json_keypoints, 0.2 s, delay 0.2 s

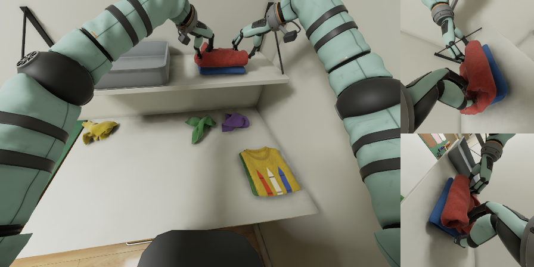R 689 -157 1172, 35 3 -94, 30 94 14, 37, tips 12 15 105, 18 64 105, 3 64 105. L 679 -10 1172, 35 4 -94, -46 88 -14, 10, tips 13 -27 104, 17 -50 105, 4 -50 105. Base. Head 0 41. Camera 151 -1 1353, 65 0 -76, 0 -100 0
{"right": {"points": [647.0, -160.8, 1284.3, 680.4, -183.6, 1167.8, 697.4, -130.1, 1176.0], "thumb": [12.4, 14.5, 104.8], "index": [17.7, 63.9, 105.4], "middle": [3.2, 64.0, 105.1]}, "left": {"points": [637.5, -14.7, 1284.1, 672.5, 3.1, 1169.7, 686.4, -23.3, 1173.8], "thumb": [12.9, -27.4, 104.4], "index": [17.4, -50.1, 104.6], "middle": [3.6, -50.4, 104.5]}, "base": [0.0, 0.0, 0.000], "head": [0.001, 0.722]}

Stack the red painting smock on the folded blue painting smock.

{"right": {"points": [647.2, -162.2, 1292.4, 680.6, -184.9, 1176.0, 697.5, -131.7, 1184.1], "thumb": [12.6, 13.9, 104.5], "index": [18.1, 63.5, 105.4], "middle": [3.3, 64.6, 105.2]}, "left": {"points": [637.6, -14.1, 1292.4, 672.7, 3.5, 1178.0, 686.5, -22.6, 1182.1], "thumb": [13.0, -27.3, 104.5], "index": [17.4, -49.9, 104.5], "middle": [3.6, -50.4, 104.3]}, "head": [0.000, 0.722]}
